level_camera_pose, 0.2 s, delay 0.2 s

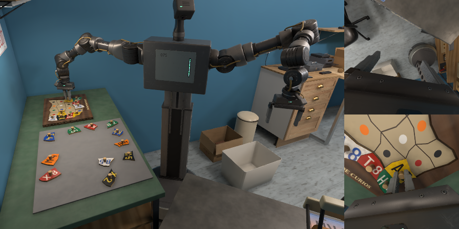R -739 680 1499, 0 100 0, -100 0 0, 15. L 509 461 856, 0 100 0, -99 0 16, 110. Base. Camera 718, 2 46 89, 100 -4 0
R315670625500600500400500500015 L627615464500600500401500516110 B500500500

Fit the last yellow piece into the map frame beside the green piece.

R316671625500600500400500500010
